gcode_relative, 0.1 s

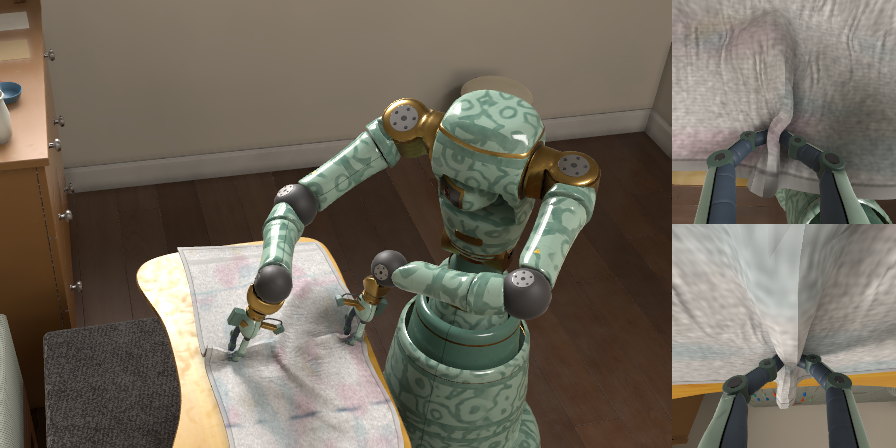R 547 -262 261, 32 -31 -89, 70 71 0, 2, tips 0 -3 96, 0 9 96. L 392 -107 259, 29 -30 -91, -72 -69 0, 1, tips 0 0 93, 0 -12 94. Camera 1543 463 1519, -70 -37 -61, -50 86 5

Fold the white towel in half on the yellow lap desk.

T1 G91 G1 X0.2 Y-0.3 Z2.7 A0.0 B0.0 C0.0 S0.0
T1 M100 (thumb) 0.0 0.8 -1.2
T1 M100 (index) 0.0 -1.0 -2.1
T2 G91 G1 X0.1 Y-0.3 Z2.6 A-0.4 B0.3 C0.0 S0.0
